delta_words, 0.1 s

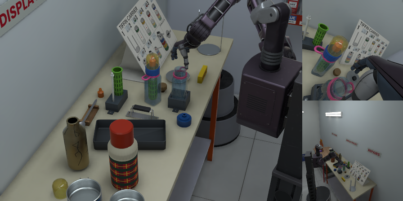R 104 968 1552, 0 100 0, -53 0 85, 70, tips 13 -2 105, 20 80 106, 5 80 105, -8 35 53, -18 33 48. Base. Camera 2030, -1 60 80, 100 1 0

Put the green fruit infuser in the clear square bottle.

R left 6 up 53 near 2 ccw 1 open 1t500500500i500500500m500500500r500500502l500500501 B500500500
